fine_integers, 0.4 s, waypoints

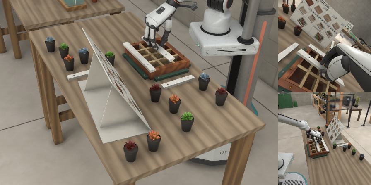R 454 305 102, 1 0 -100, 94 35 1, 15, tips 22 46 176, 33 81 177, 8 83 178, -14 61 79, -31 59 72. Base. Camera 749 1746 914, -11 -79 -60, -99 13 1
45397,30511,10226,17905,25741,55,1516,2183,4581,17598,3307,8109,17687,789,8346,17812,-1415,6067,7950,-3094,5937,7242,0,0,0

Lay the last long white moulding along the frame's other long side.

44202,29691,9515,17299,25168,816,0,2270,5907,17244,3272,7684,17585,752,6992,17076,-1468,6048,7957,-3036,5931,7252,3,-7,0
